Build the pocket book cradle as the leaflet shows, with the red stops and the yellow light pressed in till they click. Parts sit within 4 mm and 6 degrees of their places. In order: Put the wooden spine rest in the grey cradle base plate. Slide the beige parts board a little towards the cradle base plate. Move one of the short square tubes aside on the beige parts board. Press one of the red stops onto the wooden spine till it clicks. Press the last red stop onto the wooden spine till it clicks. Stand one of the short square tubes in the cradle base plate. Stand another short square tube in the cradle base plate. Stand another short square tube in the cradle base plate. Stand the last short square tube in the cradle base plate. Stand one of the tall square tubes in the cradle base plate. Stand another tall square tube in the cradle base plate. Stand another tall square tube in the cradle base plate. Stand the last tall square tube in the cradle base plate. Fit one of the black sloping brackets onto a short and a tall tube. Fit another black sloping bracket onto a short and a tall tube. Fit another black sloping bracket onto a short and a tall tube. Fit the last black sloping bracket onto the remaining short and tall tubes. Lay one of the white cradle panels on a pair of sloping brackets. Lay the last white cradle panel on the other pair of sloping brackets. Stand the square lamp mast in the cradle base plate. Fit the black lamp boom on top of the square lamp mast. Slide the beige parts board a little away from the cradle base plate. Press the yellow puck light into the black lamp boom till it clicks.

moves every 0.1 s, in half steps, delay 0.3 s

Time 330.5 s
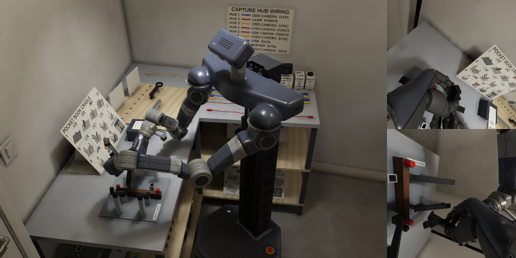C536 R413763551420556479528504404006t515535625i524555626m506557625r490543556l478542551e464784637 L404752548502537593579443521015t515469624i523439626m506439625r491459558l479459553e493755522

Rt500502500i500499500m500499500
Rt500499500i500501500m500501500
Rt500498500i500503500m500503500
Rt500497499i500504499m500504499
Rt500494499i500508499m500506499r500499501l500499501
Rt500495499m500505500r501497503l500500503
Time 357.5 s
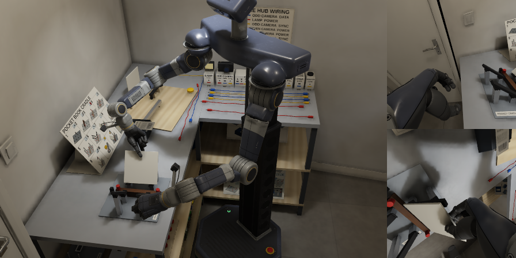C536 R425771573540562433513569572000t516540625i524555625m507555625r490543556l478542551e442714654 L444755476478591536597518516038t515479625i523427626m506426625r490460566l479461559e535740509

R502500502498500502500
R503502504496500503500
R503502504496500503500
R501500504496502503500
R501500504496502503500
R503502504496500503500
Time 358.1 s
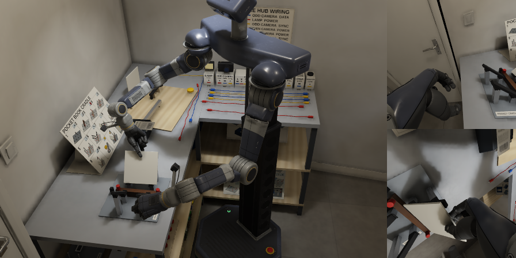C536 R425771573539562432512570571000t516540625i524555625m507555625r490543556l478542551e443715654 L444755476478591536597518516038t515479625i523427626m506426625r490460566l479461559e535740509

R505502503496500503500
R503502504496500503500
R503504506496500503500
R503506506
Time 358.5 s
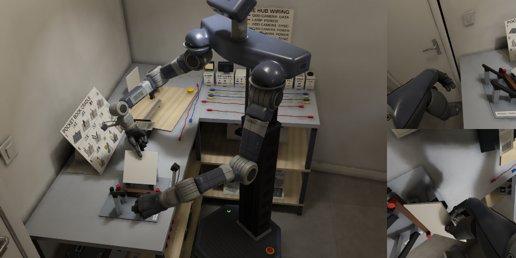C536 R425772574538561430512572569000t516540625i524556625m507555625r490543556l478542551e445716656 L444755476478591536597518516038t515479625i523427626m506426625r490460566l479461559e535740509

R503504504498500502500
R501504504
R503504504496500501500
R502504502
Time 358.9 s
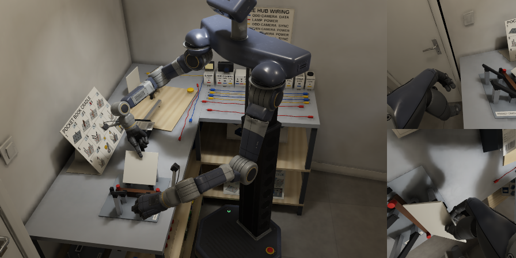C536 R425773575537560429510573567000t516540625i524556625m507555625r490543556l478542551e446717657 L444755476478591536597518516038t515479625i523427626m506426625r490460566l479461559e535740509

R502502498
R501502496
hold
hold
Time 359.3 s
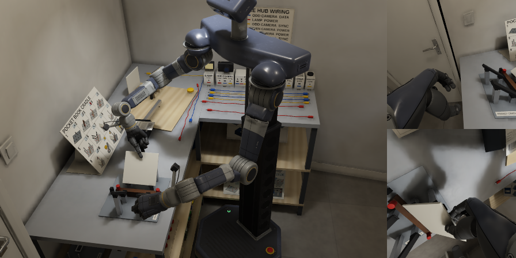C536 R425774575536559428510575566000t516540625i524556625m507555625r490543556l478542551e448718658 L444755476478591536597518516038t515479625i523427626m506426625r490460566l479461559e535740509

hold
Rt500508497i499496498m499498499
Rt499500500i500499500m500499500
Rt500498500i500502500m500501500
Rt500497500i500503500m501503500
Rt500497500i500504500m500504500
Rt500492500i500507500m500508500r500499502l500499501
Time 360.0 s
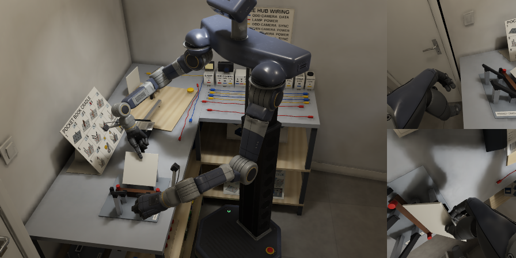C536 R425775574536559428510575566002t516539625i524556626m507556625r490543556l478542551e448718658 L444755476478591536597518516038t515479625i523427626m506426625r490460566l479461559e535740509

Ri500504500m499504500r500498506l501498505
Rt499495499r500498506l500499503
Rt499499499r500498504l501499505
Rr500500504l501499504
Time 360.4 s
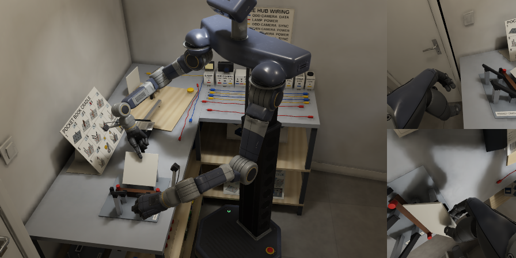C536 R425775574536559428510575566011t516535625i524561626m507560625r490542556l478542551e448718658 L444755476478591536597518516038t515479625i523427626m506426625r490460566l479461559e535740509

R498492509i499500500 L506480497502500502500
R488478525r500501503l500499502 L509448492505500505500
R475460539498498502500t500496500i500503500m500504500r500500502l500500501 L510420490508500509500
R463446550500496508500i500503500l500500501e494464530 L512406489512500512500
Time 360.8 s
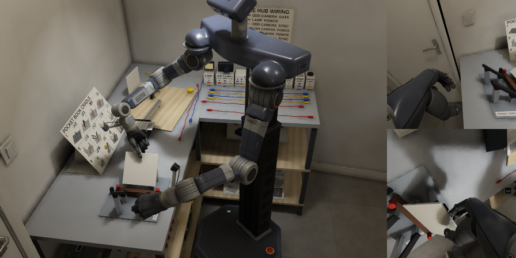C536 R425775575537559428510575566017t515531624i524563625m506562625r490540563l479539558e448718658 L444754477478591536597518516038t515479625i523427626m506426625r490460566l479461559e535740509

R453434552501492514500e488454531 L514398487512500512500
R444426548500490520500e487452525 L514398487512500510500
R437426545501488524500e486452521 L512408488512500510500
R435426545501486524500e488450521 L510422490510500508500
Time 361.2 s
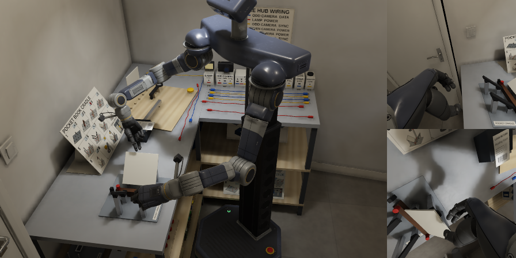C536 R418765584535560428506575566023t515528624i524566625m506566625r490540566l478539559e448713662 L446737474472586542596523517038t515479625i523427626m506426625r490460566l479461559e533737505

R437424545501486524500e489452518 L509448492507500505500
R440424546501486526500e494452520 L506476497
R440426550501486526500e495454517
R439430555503484526500e497454517
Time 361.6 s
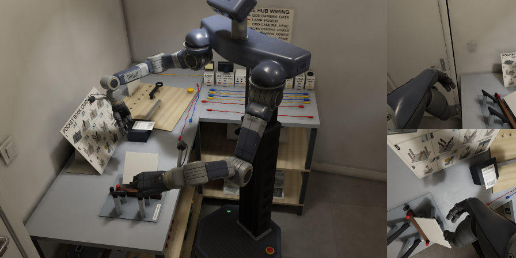C536 R404749594531566432486574566024t515527624i524566626m506566625r490540566l478539560e445703668 L448718472466581548594528519038t515479625i523427626m506426625r490460566l479461559e529732498

R442434560505484524500e499454516
R444438568507484523500
R447446575511484524500
R452454581513484524500
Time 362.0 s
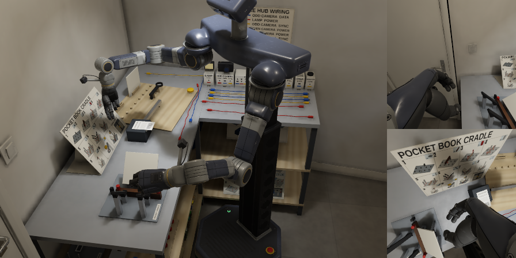C536 R390734606525573437465568564024t515527624i524566626m506566625r490540566l478539560e444692672 L448717472466580549594528519038t515479625i523427626m506426625r490460566l479461559e528731497

R459462585516484521500e514466520
R463468593518484521500e519464523
R468476596520484519500
R472484599522484518500
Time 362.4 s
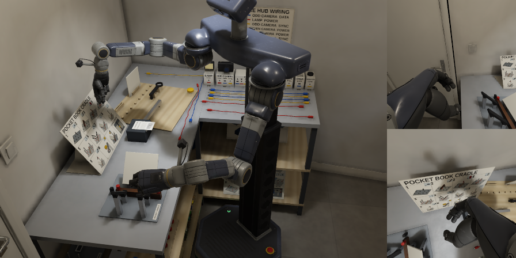C536 R378724623520582446446555564024t515527624i524566626m506566625r490540566l478539560e446685677 L448717472466580549594528519038t515479625i523427626m506426625r490460566l479461559e528731497

R477490600523484516500
R481494601525486515500e524484520
R485496601527486515500
R489496602527486513500
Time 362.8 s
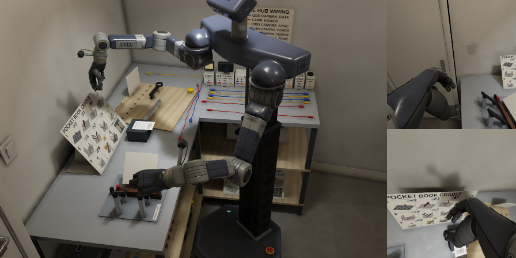C536 R371720645514591462432537563024t515527624i524566626m506566625r490540566l478539560e451679681 L448717472466580549594528519038t515479625i523427626m506426625r490460566l479461559e528731497

R493496603527486511500
R500498604526488509500e532496518
R506498603528488507500e534492518
R514498601529488504500e532494516
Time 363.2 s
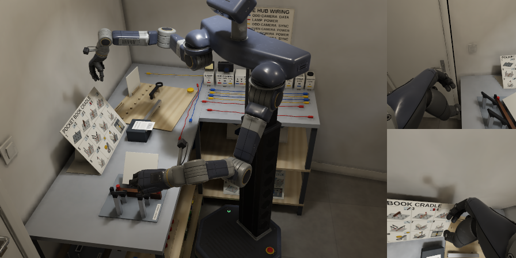C536 R367719669508598482422518560024t515527624i524566626m506566625r490540566l478539560e457677686 L448717472466580549594528519038t515479625i523427626m506426625r490460566l479461559e528731497

R522500602529490501500e532492516
R528500601528492499500
R535496597530492496500
R541496594529492494500
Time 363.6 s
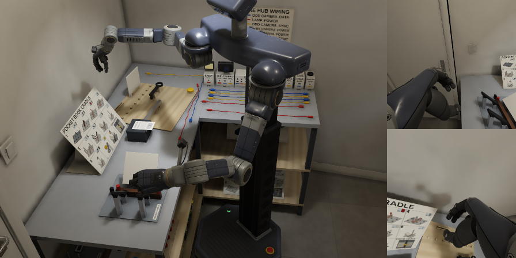C536 R368719692506600503416503555024t515527624i524566626m506566625r490540566l478539560e465676690 L448717472466580549594528519038t515479625i523427626m506426625r490460566l479461559e528730497

R546500591529494492500e533490514
R547500583527496491500
R541498574525496491500e521548504
R538500568523496492500e511614492
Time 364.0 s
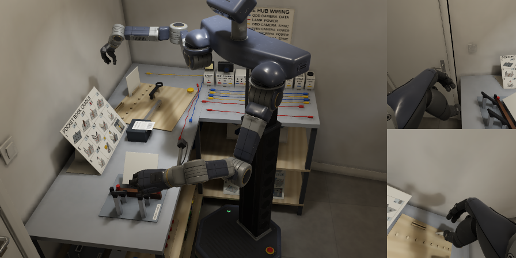C536 R376719714509596525413495549024t515527624i524566626m506566625r490540566l478539560e472675693 L448717472466580549594528519038t515479625i523427626m506426625r490460566l479461559e528731497

R537502566521496492500e505616483
R539502564521498492500e502590479
R538500560521498492500e502568479
R532500551517498495500e501550482
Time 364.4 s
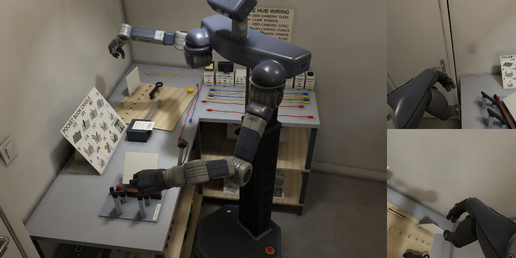C536 R385719731514590542411493545024t515527624i524566626m506566625r490540566l478539560e478685694 L448717472466580549594528520038t515479625i523427626m506426625r490460566l479461559e528731497

R520500529509500496500e500524490
R507500507504500499500
hold
R502498498
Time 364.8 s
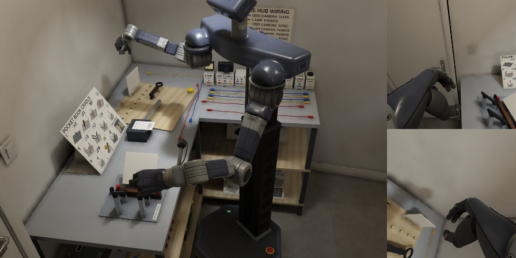C536 R392719744518583554410492543024t515527624i524566626m506566625r490540566l478539560e479701690 L448717472466580549594528519038t515479625i523427626m506426625r490460566l479461559e528731497

hold
R504498499500500500500
R504496497 L506498499
L506500499
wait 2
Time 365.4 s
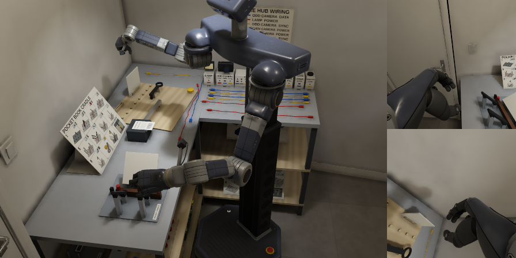C536 R392720744518582554410492543024t515527624i524566626m506566625r490540566l478539560e479702689 L448717472466580549594528519038t515479625i523427626m506426625r490460566l479461559e528731497

hold
R504500499 L504502499
R504508499e498512500 L504510499e502512500
R504520499e498524500 L504522499e500524498
R504530499e498534500 L504532499e500534498
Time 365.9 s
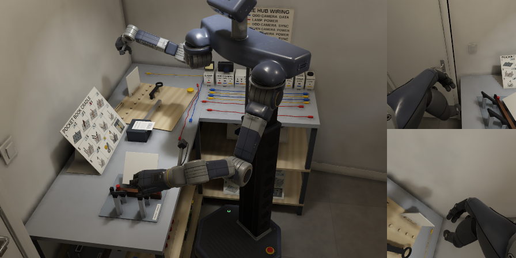C536 R392719743518582554410492543024t515527624i524566626m506566625r490540566l478539560e479702689 L448717472466580549594528519038t515479625i523427626m506426625r490460566l479461559e528731497

R502538500e498540500 L502538500e500540500
R502548500e500546498 L502546500e500544502
R504552499e500548498 L502552502e503546506
R504546499e500544498 L504548501e503544504
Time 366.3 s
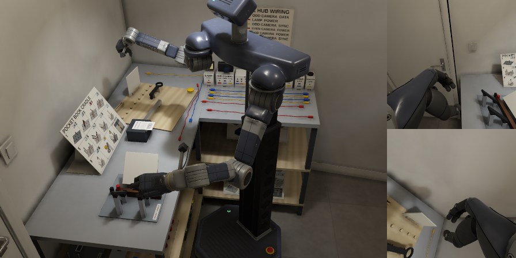C536 R392724743518582554410492543024t515527624i524566626m506566625r490540566l478539560e479706689 L448721472466580549594528519038t515479625i523427626m506426625r490460566l479461559e528736497

R504538499e498542500 L504542499e500542502
R504536499e498542500 L504540499e498540500
R502538500e498542500 L504540499e500540500
R502538500e498540500 L504538499e500540498
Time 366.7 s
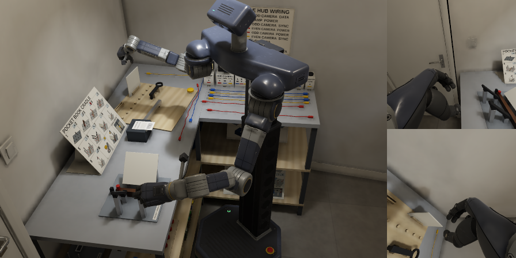C536 R392735743518582554410492543024t515527624i524566626m506566625r490540566l478539560e479716689 L448732472466580549594528519038t515479625i523427626m506426625r490460566l479461559e529745498

R504538499e498540500 L502540500e500542500
R504540501e500542500 L502540500e500542500
R504538501e498540500 L504540499e498540500
R502538500e498540500 L504538499e500540500
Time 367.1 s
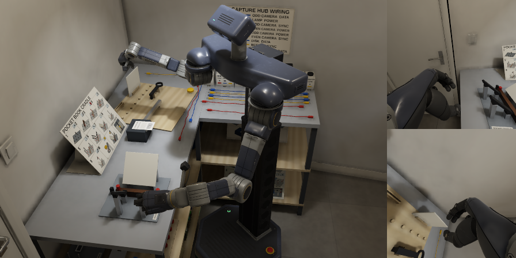C536 R392744743518582554410492543024t515527624i524566626m506566625r490540566l478539560e479726689 L448741472466580549594528519038t515479625i523427626m506426625r490460566l479461559e529754497

R502538500e498540500 L502540500e500540500
R502540500e498542500 L502540500e500542500
R504540499e500542500 L504542499e500542500
R504538499e500540500 L504538499e500540500
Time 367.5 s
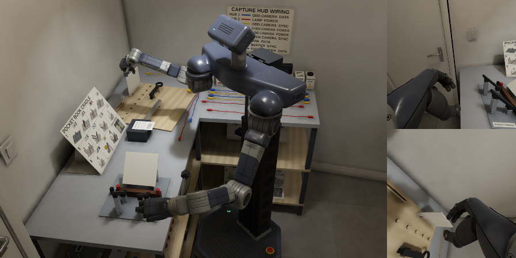C536 R392753743518582554410492543024t515527624i524566626m506566625r490540566l478539560e479735689 L448750472466580549594528519038t515479625i523427626m506426625r490460566l479461559e529763497

R504536499e498540500 L504538499e500540500
R502536500e498540500 L502538500e498540500
R502538500e498542500 L502540500e500542500
R502536500e498540500 L502538500e500540498
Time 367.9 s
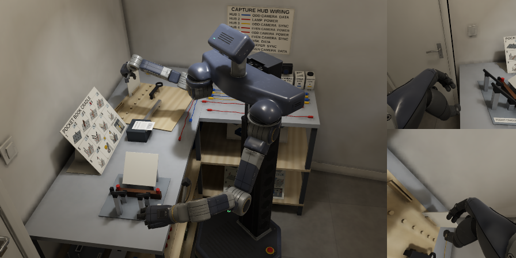C536 R392762743518582554410492543024t515527624i524566626m506566625r490540566l478539560e479744689 L448759472466580549594528519038t515479625i523427626m506426625r490460566l479461559e529772497

R504530499e498536502 L504530499e497538496
R504518499e498524502 L504518501e495526497
L502508500
R502500500 L502500500
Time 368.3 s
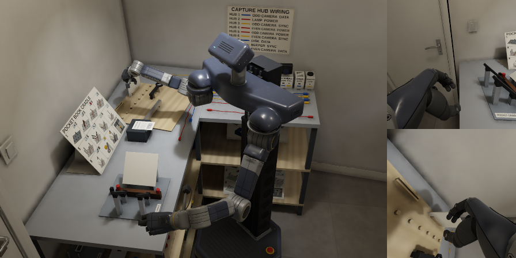C536 R392771743518582554410492543024t515527624i524566626m506566625r490540566l478539560e479753689 L448768472466580549594528520038t515479625i523427626m506426625r490460566l479461559e529781497

hold
hold
hold
R499484525505494503500
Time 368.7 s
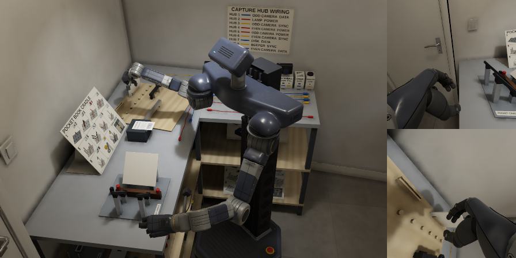C536 R392773743518582554410492543024t515527624i524566626m506566625r490540566l478539560e479756689 L448770472466580549594528519038t515479625i523427626m506426625r490460566l479461559e528785497

R494466554509488504500e492496500
R492456573513484506500e478502494
R489456580516482507500e469504490
R488462588516480507500e465498488
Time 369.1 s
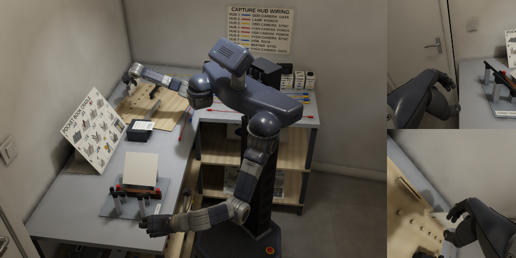C536 R391772745517581556409491541024t515527624i524566626m506566625r490540566l478539560e479755689 L448771472466580549594528519038t515479625i523427626m506426625r490460566l479461559e528785497

R487472590518478507500e466484494
R487486592518478507500
R489496590518480507500
R493512569514486508500
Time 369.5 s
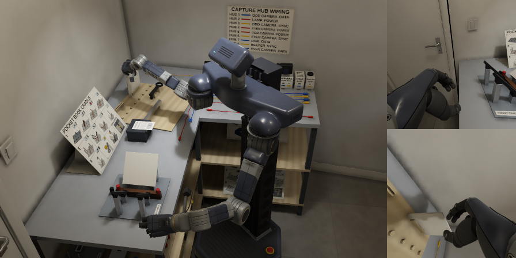C536 R388763763506576565405484528024t515527624i524566626m506566625r490540566l478539560e473755688 L448771472466580549594528519038t515479625i523427626m506426625r490460566l479461559e528785497

R498522541509492506500
R501516518
R503504506
hold
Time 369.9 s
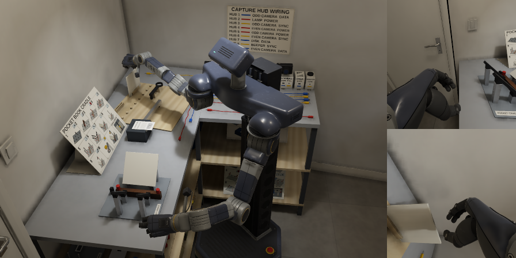C536 R385763782493569572403477512024t515527624i524566626m506566625r490540566l478539560e466746688 L448770472466580549594528519038t515479625i523427626m506426625r490460566l479461559e528785497

hold
R504518497502498500500
R506538497502496500500
R506542497
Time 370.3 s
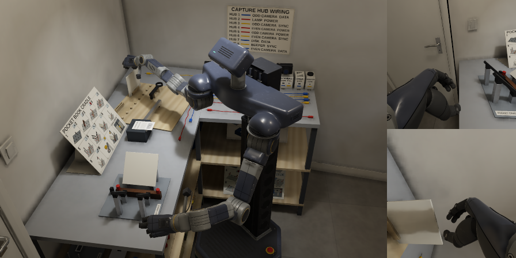C536 R385765784491567574403476510024t515527624i524566626m506566625r490540566l478539560e465745688 L448771472466580549594528519038t515479625i523427626m506426625r490460566l479461559e528785497

R504532497
R504526497
R504522499
R504512499
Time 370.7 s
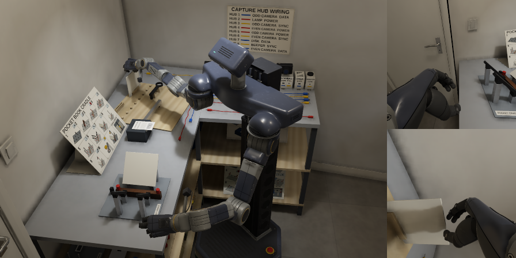C536 R385771784490566574403476508024t515527624i524566626m506566625r490540566l478539560e465749687 L448771472466580549594528519038t515479625i523427626m506426625r490460566l479461559e528785497

hold
hold
Rt500504500i500495500m500496500
Rm500495500
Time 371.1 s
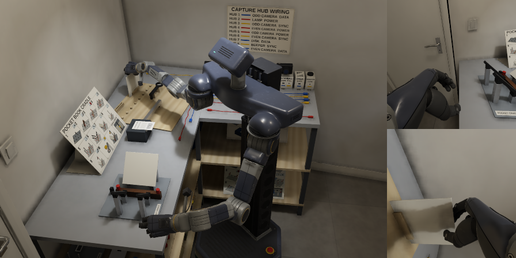C536 R385776784490566574403476508024t515527624i524566626m506566625r490540566l478539560e465750686 L448771472466580549594528519038t515479625i523427626m506426625r490460566l479461559e528785497

Rt500504500i500494500m500495500
Rt500504500i500494500m500495500
Ri500494500m500495500
Rt500503500i500494500m500495500
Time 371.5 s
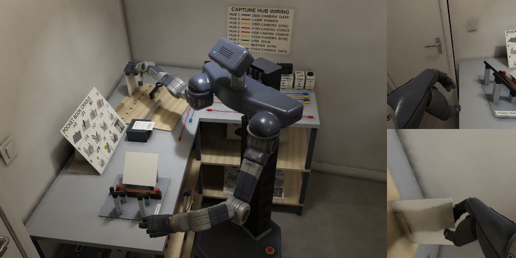C536 R385776784490566574403476508017t515530624i524562626m506562625r490540566l478539560e465751686 L448771472466580549594528519038t515479625i523427626m506426625r490460566l479461559e528785497

Rt500504500i500494500m500495500
Rt500504500i500494499m500495500
Rt500504500i500496499m500495500
Rt500503499m500499499
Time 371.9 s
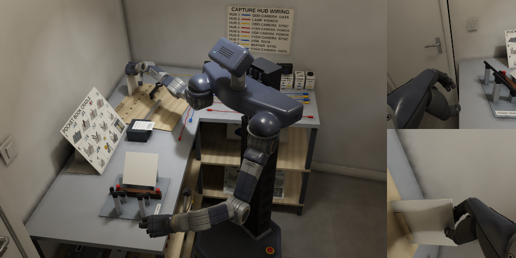C536 R385776784490566574403476508007t515534624i524555626m506557625r490540566l478539560e465751686 L448771472466580549594528519038t515479625i523427626m506426625r490460566l479461559e528785497

Rt501508497i498495498m500498498r500500498l500500498
Rt501514495i497492497m499496497r500500497l501500497
R502496500m499495497
R502488500i498491497r500500497l501501497
R504478499m500494498r500500497
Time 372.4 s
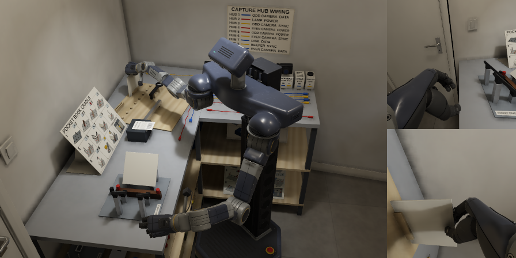C536 R385776784490566574403476508002t515536624i524553626m506553625r490540565l478539559e465751686 L448771472466580549594528519038t515479625i523427626m506426625r490460566l479461559e528785497

R504466499m500495498l500500498
R504462497t501514496r500500497l500500498
R502460498
R502462498t501514495r500501497l500501498
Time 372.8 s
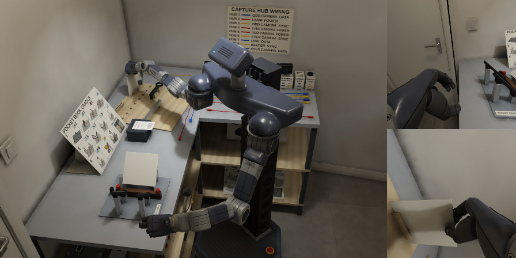C536 R385774784490567574403476508001t515536624i524552626m506552625r490540561l479540555e465750686 L448771472466580549594528519038t515479625i523427626m506426625r490460566l479461559e528785497

R504476497
R504490499500500502500
Rt502514495i498494497r500501498l500501498
hold
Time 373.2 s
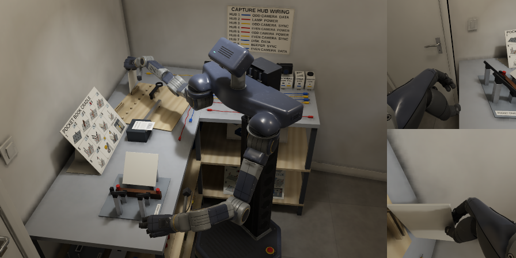C536 R385767783490566574403476508001t515536624i524551626m506553625r490540559l479540553e466747687 L448771472466580549594528519038t515479625i523427626m506426625r490460566l479461559e528785497

R505496495
R508488470502498500500r499502499
R511484441502496498500
R512480416502494498500e533572483
